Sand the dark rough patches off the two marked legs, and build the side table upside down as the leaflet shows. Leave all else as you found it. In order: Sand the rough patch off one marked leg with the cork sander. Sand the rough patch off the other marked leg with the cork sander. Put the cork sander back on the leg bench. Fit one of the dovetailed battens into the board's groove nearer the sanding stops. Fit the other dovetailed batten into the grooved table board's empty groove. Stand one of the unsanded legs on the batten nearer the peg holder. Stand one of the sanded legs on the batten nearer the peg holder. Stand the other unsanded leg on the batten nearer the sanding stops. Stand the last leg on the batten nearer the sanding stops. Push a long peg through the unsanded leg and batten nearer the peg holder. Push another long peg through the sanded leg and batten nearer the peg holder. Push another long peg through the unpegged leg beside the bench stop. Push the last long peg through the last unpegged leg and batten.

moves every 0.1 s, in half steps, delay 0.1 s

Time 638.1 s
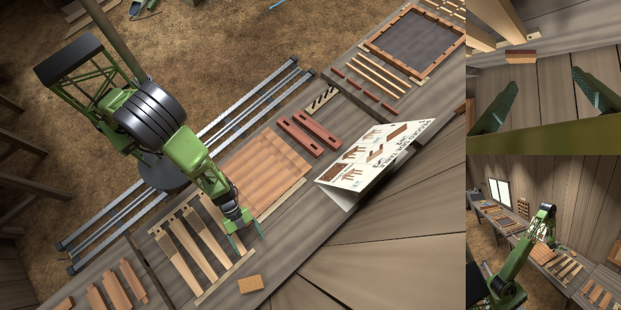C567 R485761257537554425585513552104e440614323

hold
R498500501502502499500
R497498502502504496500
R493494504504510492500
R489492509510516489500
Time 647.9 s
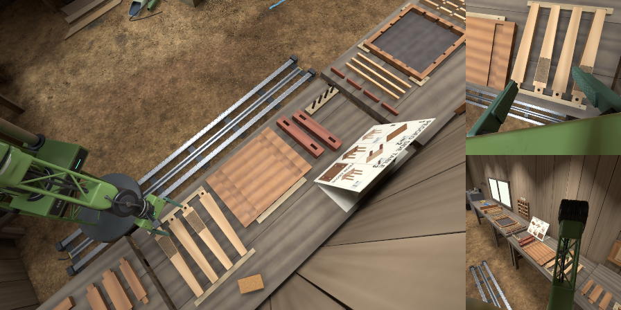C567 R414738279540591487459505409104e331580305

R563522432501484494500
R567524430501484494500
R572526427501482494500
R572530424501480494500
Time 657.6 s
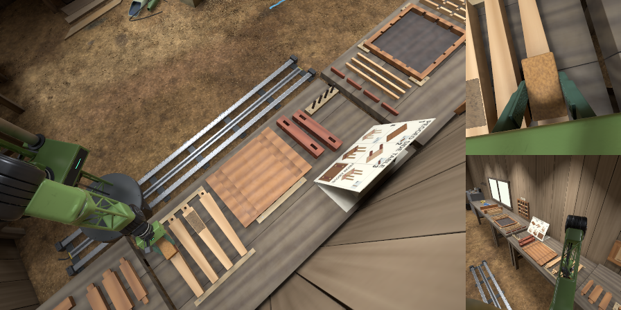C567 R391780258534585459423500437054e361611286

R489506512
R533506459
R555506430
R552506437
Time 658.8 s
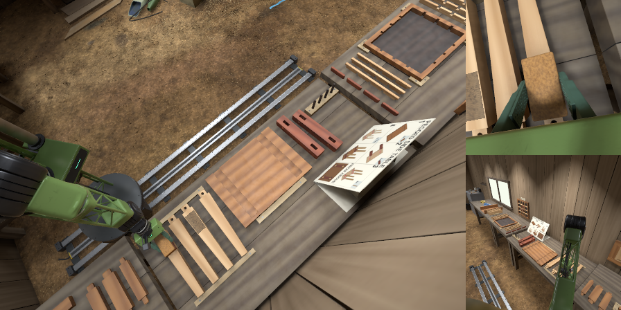C567 R392780257534585459423500437054e362611288

R510506486
R467506541
R445506570
R446504567
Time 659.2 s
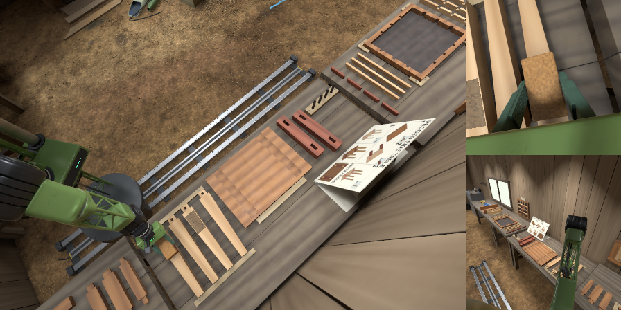C567 R392780258534585459423500437054e361611286

R465500542
R492492517
R517480508
R535468513
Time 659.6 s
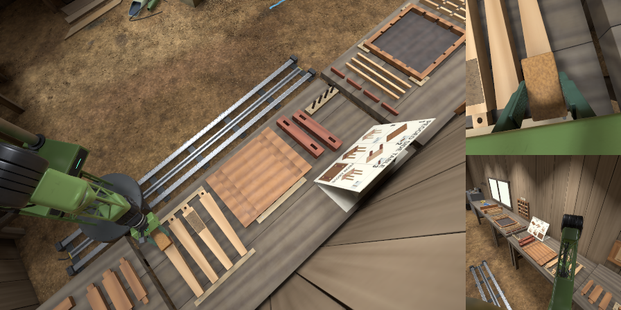C567 R386779265533585459423500437054e362610292

R554464524
R572468534
R588476543
R593486547
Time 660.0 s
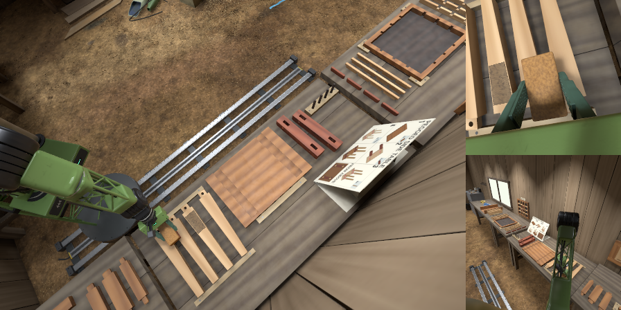C567 R400772271533585459422500437054e359604300

R590498546
R581506540
R563512530
R543514522
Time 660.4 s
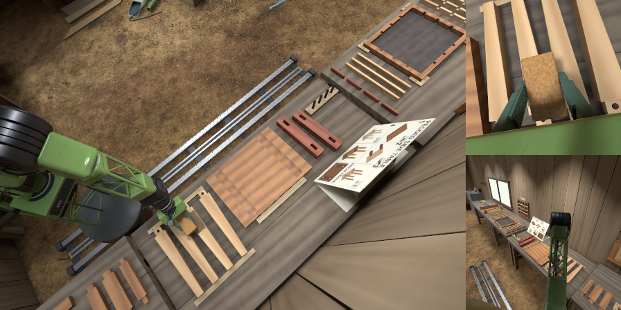C567 R418772281533585459422499437054e364607311

R524510511
R509504503
R501502502
hold
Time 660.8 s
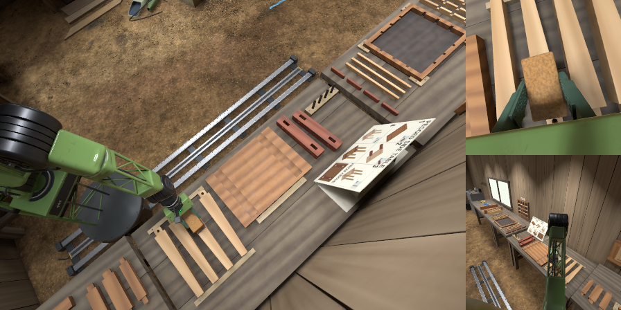C567 R423773283533585459423500437054e367610313

hold
hold
R499510498
R501520497
R502528496
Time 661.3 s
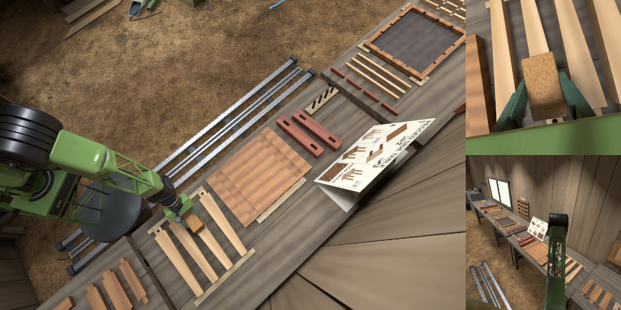C567 R423774283533585459423500437054e367610313

R502528499
R500522500
R504514495
R524508470
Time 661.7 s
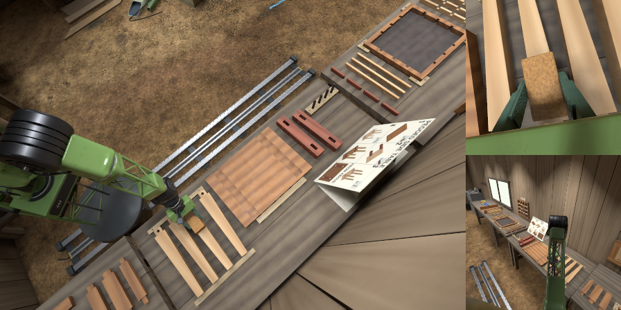C567 R423780282534585459423500437054e371615313

R539508450
R510508486
R467508541
R445508570
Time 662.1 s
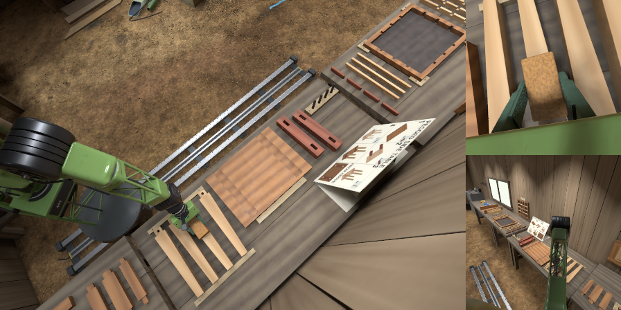C567 R427780277533585459422500437054e371616309

R449508560
R489508512
R533508459
R557508429
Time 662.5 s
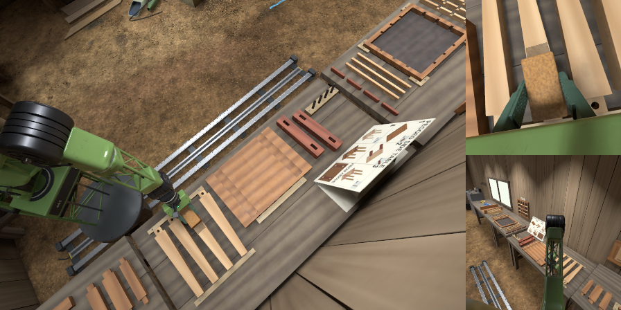C567 R419780287534584458423500437054e371614316

R551508435
R510508486
R467508541
R445508570
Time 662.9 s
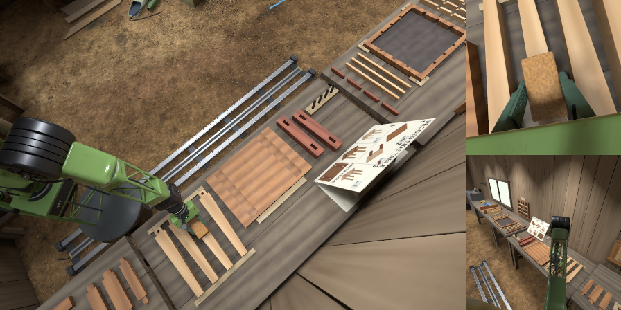C567 R427780277534585459423500437054e371616309

R450506562
R489506512
R532506458
R557506429
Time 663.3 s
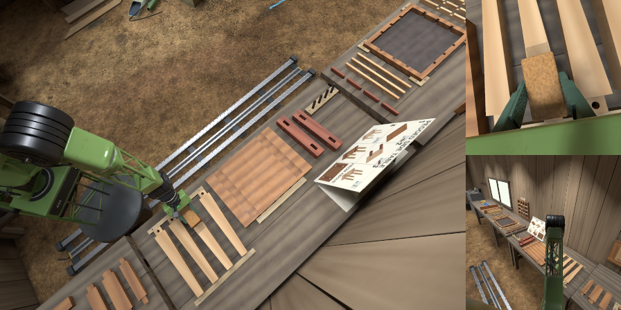C567 R419780287534584458423500437054e371614316

R552506437
R510506486
R466506539
R445506570
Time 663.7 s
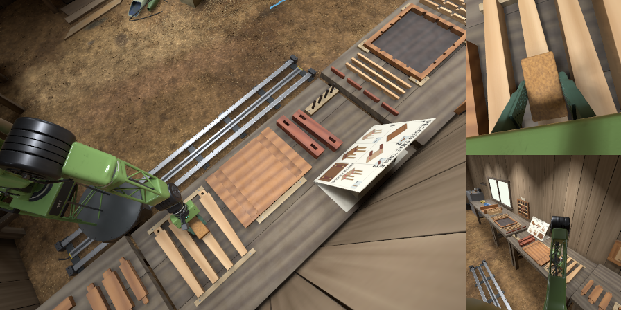C567 R427780277533585459422500437054e371616309

R450506562
R487506513
R533506459
R557506429
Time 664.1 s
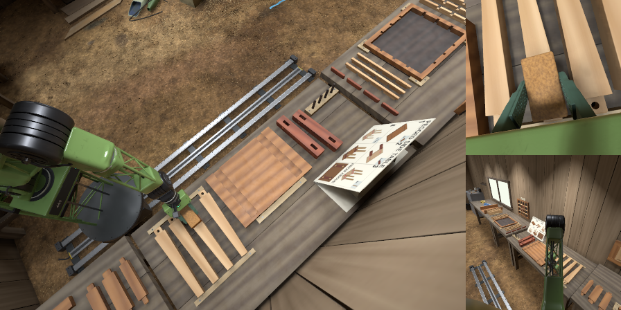C567 R419780287534584459423500437054e371614316

R551506435
R510506486
R467506541
R445506570
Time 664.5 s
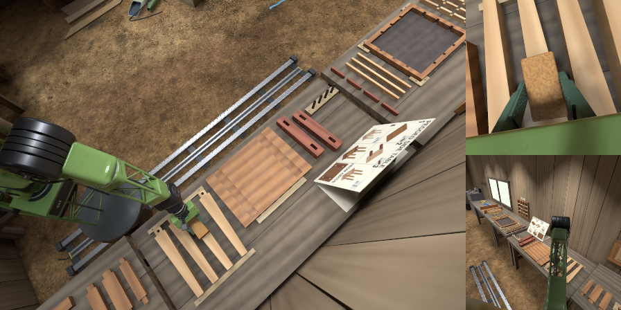C567 R427780277533585459422500437054e371616309

R446506567
R465500542
R488492515
R505470504498502501500
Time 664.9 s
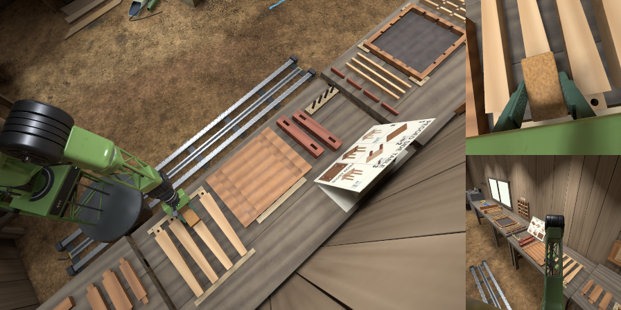C567 R417780290534585459423500437054e371614318

R509446511494504499500
R513428520492508498500
R518416527492512498500
R521406536492514498500
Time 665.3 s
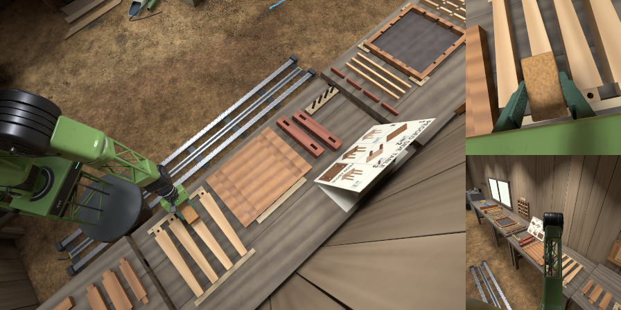C567 R419770292533583455421498439054e365606323

R522404541494514499500
R524408544497514499500
R522410545502514499500
R522412545506514501500
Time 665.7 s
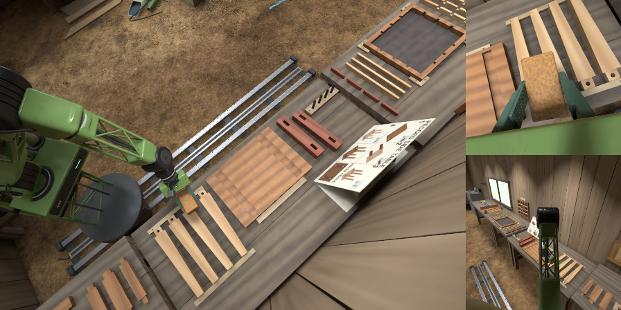C567 R424749301528581448415497448054e353595333

R521416543508514502500
R517434537510512501500
R513454527509508499500
R508472516504504499500
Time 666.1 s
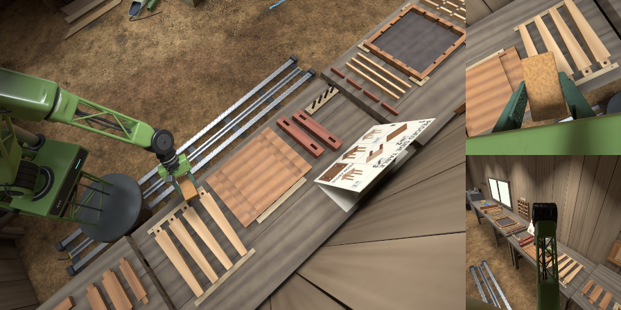C567 R428732310523584450410499457054e344587337

R503488508503502501500
hold
R502500499
hold
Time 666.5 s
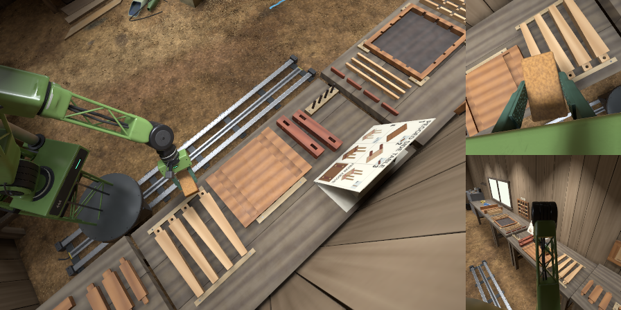C567 R429728312522585452409500459054e341585338

hold
R505506489500498500500
R513510480500492500500
R524520460499486498500
R535526444501480497500
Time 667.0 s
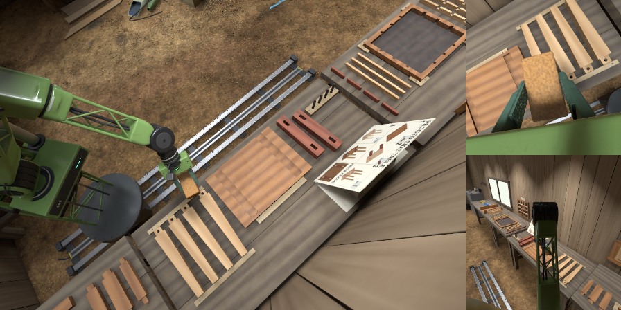C567 R431729310523585453410500456054e343586336

R545534427501474497500
R549538422501470497500
R550542419502468496500
R552540418502468496500
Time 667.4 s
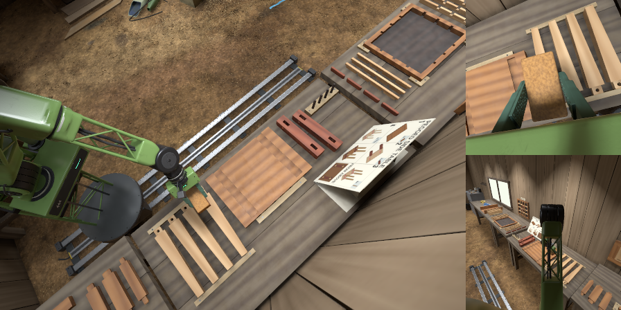C567 R440736295532585458420501440054e349591325

R552540418502468496500
R553540420502466496500
R552542418502466499500
R552540418502466499500
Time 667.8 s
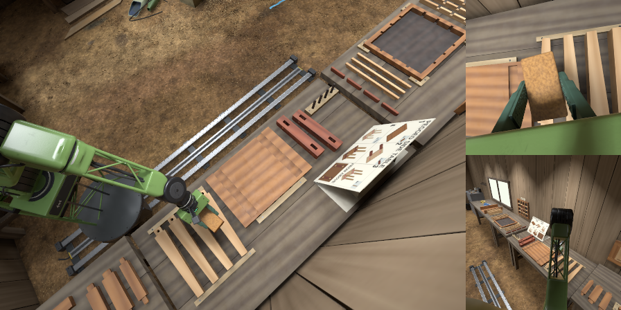C567 R451745278543585469437504423054e356599310

R552542418502466496500
R550542419502466496500
R553542420501466497500
R553540420501466497500
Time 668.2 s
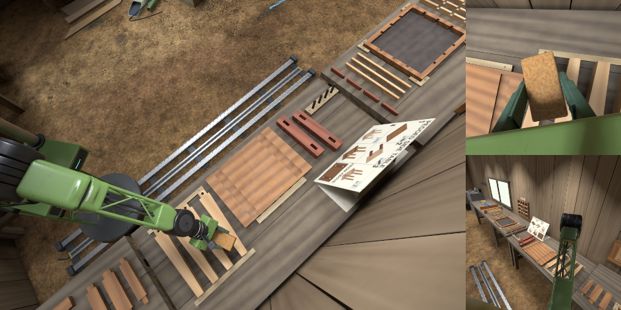C567 R461755260550585482458506409054e362610292

R550542419499464498500
R550542419498464497500
R549544422496464498500
R548548423496464498500
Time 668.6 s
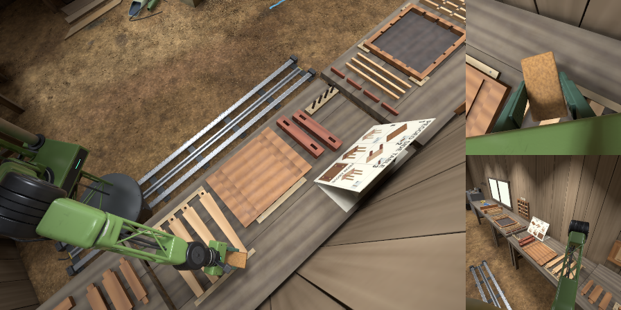C567 R472765243554584496484505402054e368624275

R544552428494464499500
R538556434494466499500
R531556449496470501500
R522556461496476501500
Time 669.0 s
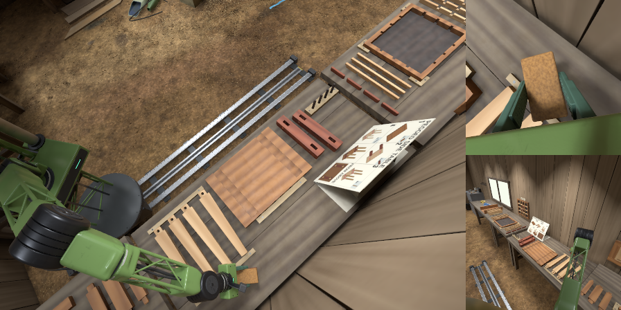C567 R481776227554584507511502401054e373642261

R513546477496484501500
R507534488498492501500
R502522496
R502512499
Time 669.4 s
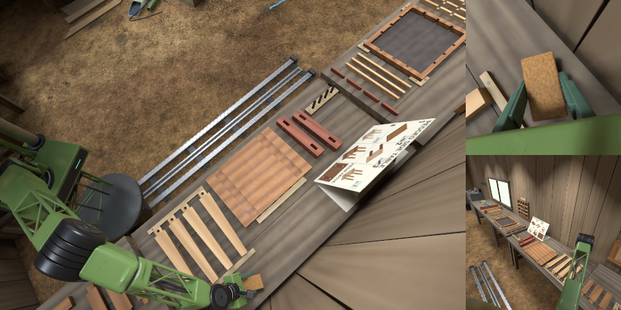C567 R484786222551585512524500403054e377655255

hold
hold
R500502500500500500522
R500500500
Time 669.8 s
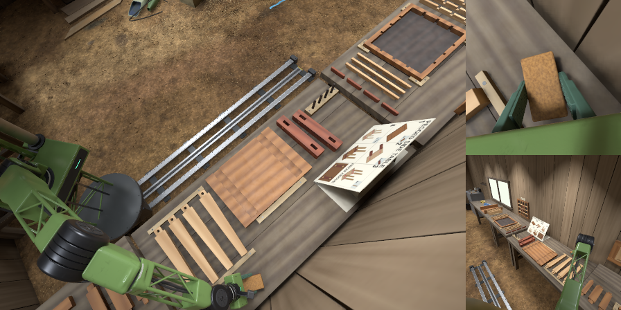C567 R485788221552585513524500403054e377656254

hold
hold
hold
hold
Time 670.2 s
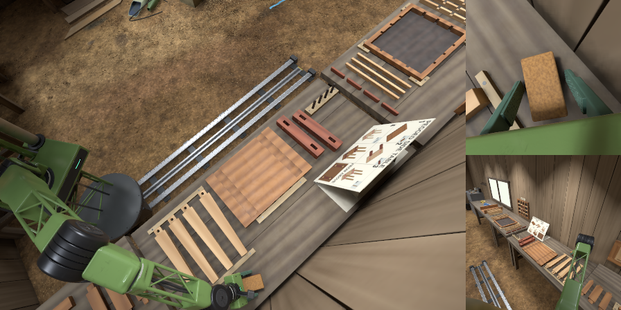C567 R485788221551585513524500403076e377656254

hold
R496494498
R492488498
R485476495
R480466494498498501500
R474458493495494503500
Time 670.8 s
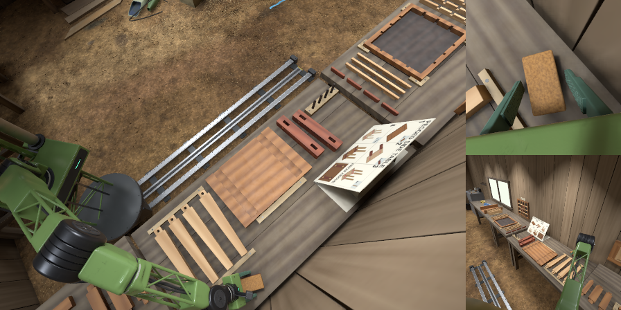C567 R483785221552585513524500403076e376653254

R470456494493490504500
R467454490490484507500
R465456487488480510500
R470464484488480510500
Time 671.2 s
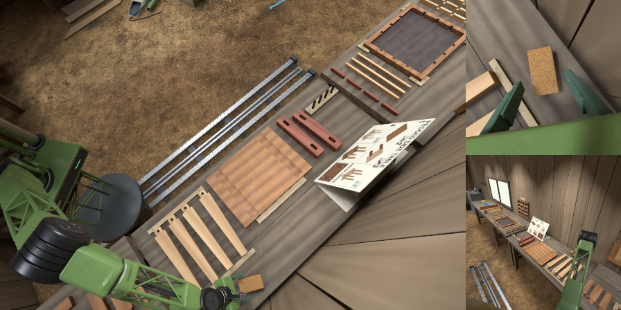C567 R476775219548587512531496405076e371644255

R473470484488482508500
R481480489492486505500
R488486493495492503500
hold
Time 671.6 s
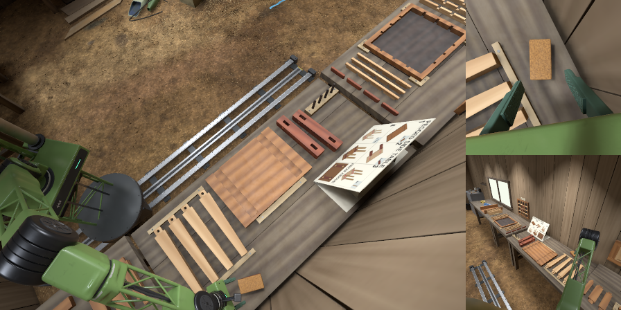C567 R471768216541590510544490411076e367638255

R499500498
hold
hold
B502503504
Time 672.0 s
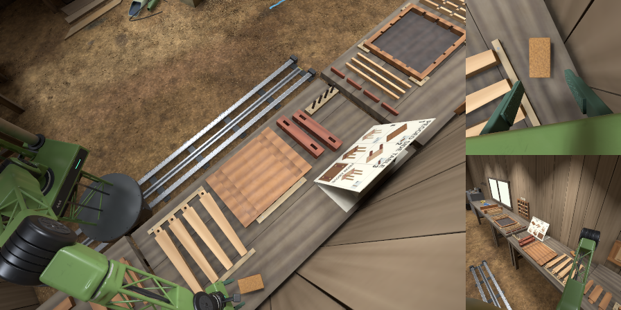C567 R470768216541591510545490411076e367638255

B508511516
B517523533
B526534548
B533540559
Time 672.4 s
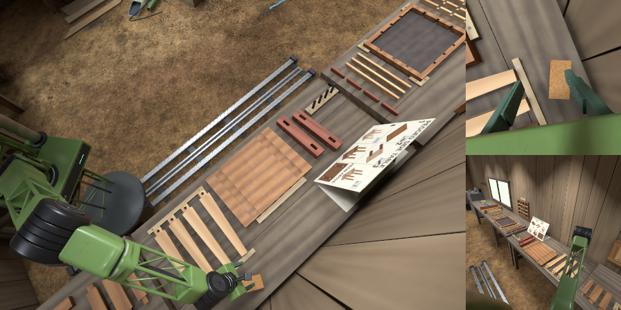C567 R484768238540591513551490415076e375638265

R500500500 B538543566
B540542567
B540537563
B536529554
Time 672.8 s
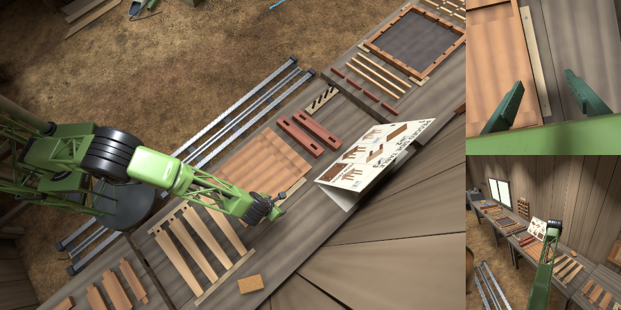C567 R518768306536591520567490426076e405638311

B527521541
B516512525
B506504509
hold
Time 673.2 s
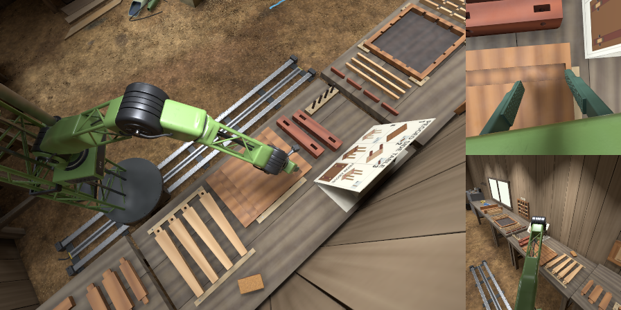C567 R533768344534591524574490434076e422638342

hold
hold
hold
hold
hold
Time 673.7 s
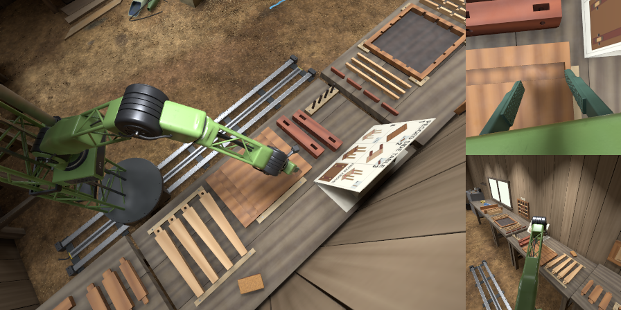C567 R532768343534591524574490434076e422638342

R501500504497496499500
R500498512494492502500
R500498522489488502500
R500498529484482501500
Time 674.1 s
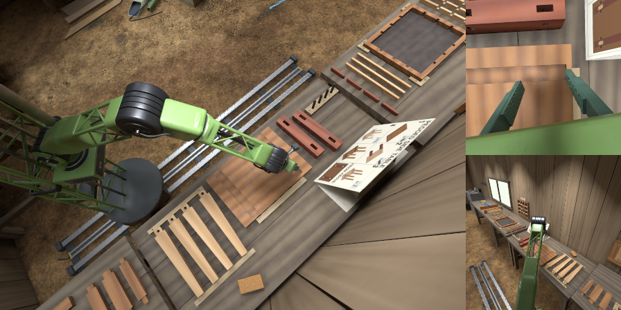C567 R532768345533592523577488437076e422638343

R500496536479476502500
R500494540476472504500
R501494542474472505500
R502496544475472502500
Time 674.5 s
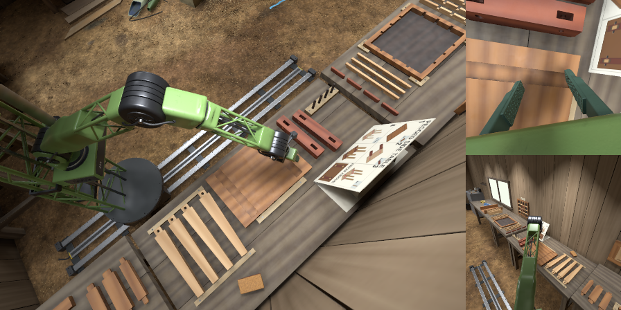C567 R532767353528595514587481455076e422637351

R501496542475472502500
R501494542476472504500
R501494542476472504500
R501496542475472502500
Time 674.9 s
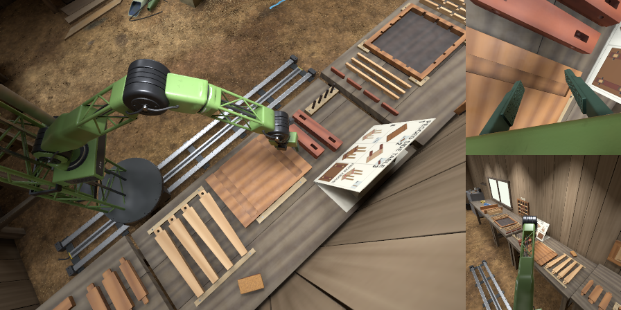C567 R532766362524597501595477479076e423637362

R502496544475470502500
R504496543476470504500
R506496542476472504500
R506496542475472502500
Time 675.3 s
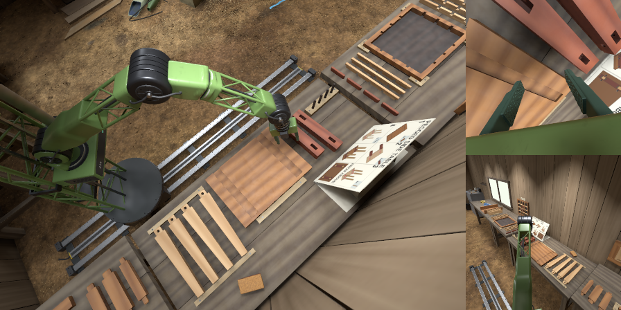C567 R533765371523597489597478505076e424638372

R505496544475472502500
R507498543475472502500
R509500542475472502500
R509500542475472502500
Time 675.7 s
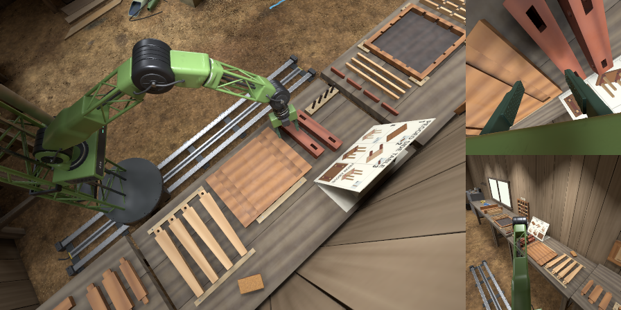C567 R535764381525594476594483530076e424640383

R510504541475472502500
R512510537476472504500
R514516529476474504500
R516520521479476502500
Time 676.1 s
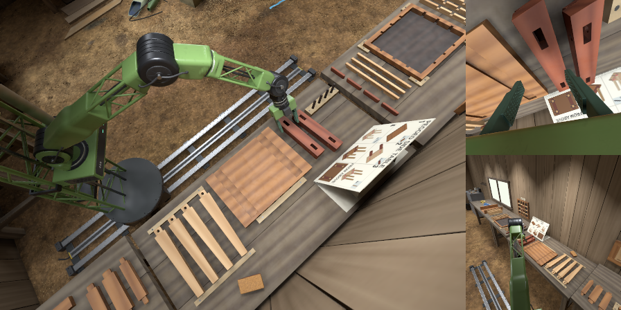C567 R537766389529589465585492551076e424644393

R513520513484480501500
R509516503488486500500
R506512498493492500500
hold
